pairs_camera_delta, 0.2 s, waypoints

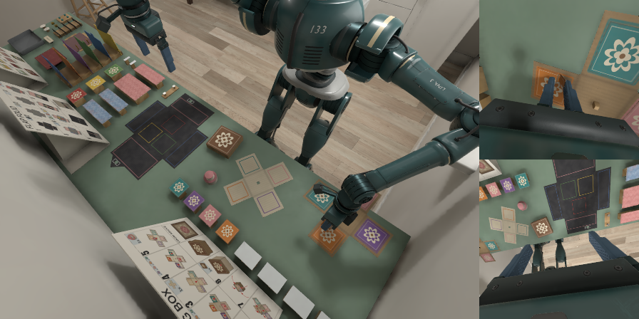R -233 -288 674, 8 49 87, -74 -55 38, 110. L 286 211 773, -11 65 75, 71 -48 51, 18. Base. Camera 1643, -8 -49 -87

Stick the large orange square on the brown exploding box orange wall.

R: position x=+0 y=+0 z=+0 | L: position x=-1 y=+1 z=+0 rotation rx=+3.9 ry=+3.3 rz=-2.2 grip=+4 | base forward=+0 left=+0 turn_left=+0.0
